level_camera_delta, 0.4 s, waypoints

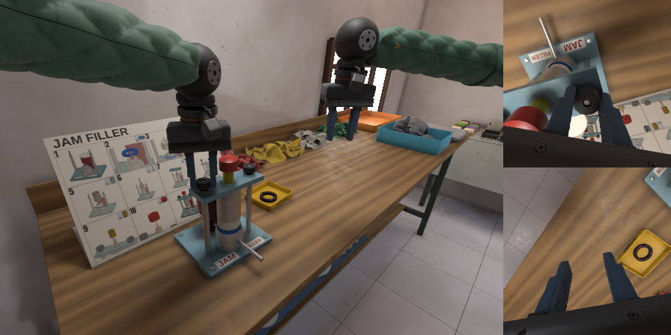R 221 182 594, 0 100 -1, -100 0 -6, 39. L -93 239 446, 0 100 0, -98 1 -21, 28. Base. Camera 443, 1 42 91, 100 -2 0

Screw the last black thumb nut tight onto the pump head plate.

R500500500 L500501500500536500511
